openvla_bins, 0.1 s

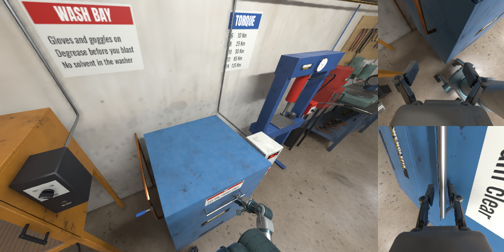R 333 517 895, -36 19 91, -31 -95 8, 31. L -237 750 711, 18 13 97, 97 16 -20, 96. Base. Head -25 38. Camera 1870, 0 -79 -61

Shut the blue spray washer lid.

128 128 128 128 128 128 82 128 128 128 128 128 128 255 128 128 128 128 128
